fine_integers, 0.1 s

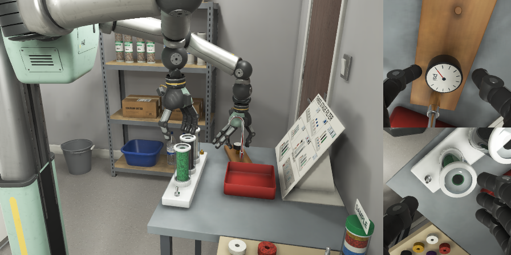R 402 -51 1074, 4 3 -100, 74 67 4, 65, tips 0 -42 145, 23 40 147, 0 40 146, -23 40 147. L 652 226 911, 0 0 -100, 98 22 0, 55, tips 0 37 145, 23 -102 129, 0 -36 147, -23 -103 129. Base. Camera 414 -976 1429, 3 94 -34, 100 -3 0
40233,-5079,107426,12571,28551,614,6469,0,-4202,14520,2303,4011,14663,0,4036,14648,-2303,4023,14663,65173,22577,91064,-19617,-24522,-77,5538,0,3718,14500,2303,-10220,12917,0,-3590,14676,-2303,-10272,12895,0,0,0

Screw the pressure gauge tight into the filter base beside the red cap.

40233,-5089,107423,12570,28548,588,6449,0,-4191,14528,2303,4072,14694,0,4003,14646,-2303,4003,14666,65070,22523,91037,-19625,-24514,-72,5603,0,3698,14525,2303,-10186,12943,0,-3627,14681,-2303,-10325,12887,8,18,2
